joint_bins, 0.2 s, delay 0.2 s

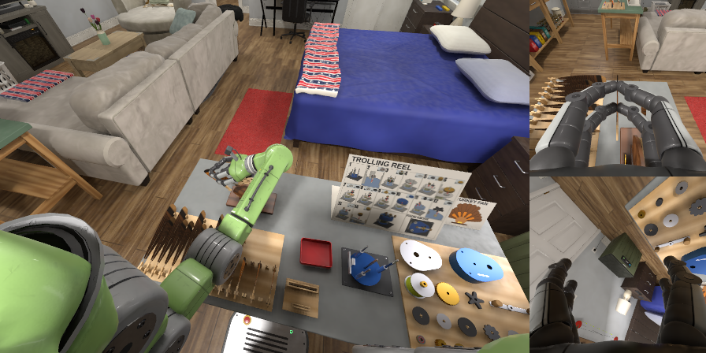R joints 80 -5 57 74 147 104 14, 179 -760 276, 11 -63 -77, 63 64 -44, 126, tips 18 -74 147, 18 74 147, -18 74 147, -18 -74 147. L joints -18 -7 69 42 59 146 -62, 510 277 256, 0 86 -50, 100 0 0, 0, tips 18 4 145, 18 -7 145, -18 -6 145, -18 5 145. Torso joints 830. Base. Head 12 52. Camera 104 14 814, 60 13 -79, 21 -98 0

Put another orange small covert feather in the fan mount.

128 128 128 128 128 128 128 255 128 128 128 128 128 128 128 128 128 128 128 128 127 150 110 116 129 122 138 0 128 128 128 128 128 128 128 128 128 128 128 128 128 128 128 128 128 128
